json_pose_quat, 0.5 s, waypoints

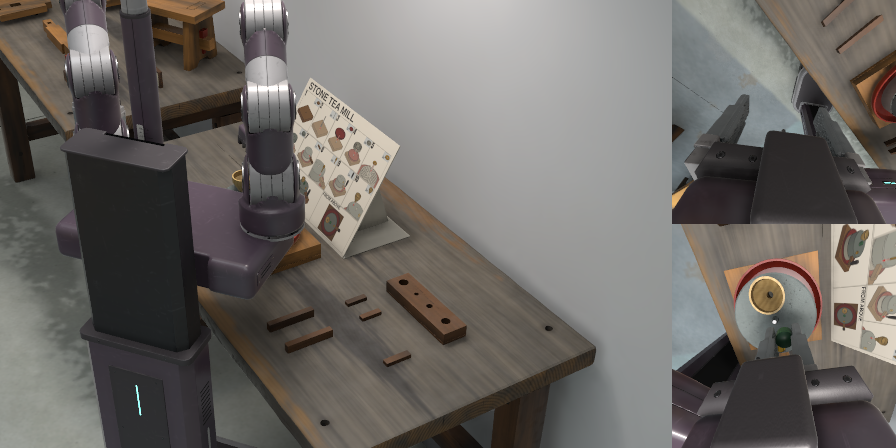R 332 -36 224, 12 14 -98, 79 -61 1, 23. L 301 358 244, 0 0 -100, 0 -100 0, 94. Base. Camera -1483 -906 1395, 78 29 -55, 36 -93 0
{"right": {"position": [0.332, -0.036, 0.224], "rotation": [0.036, -0.894, -0.438, -0.084], "gripper": 0.023}, "left": {"position": [0.301, 0.358, 0.244], "rotation": [0.000, -1.000, 0.002, 0.001], "gripper": 0.094}, "base": [0.000, 0.000, 0.000]}

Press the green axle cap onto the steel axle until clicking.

{"right": {"position": [0.322, -0.016, 0.196], "rotation": [0.040, -0.893, -0.440, -0.085], "gripper": 0.001}}
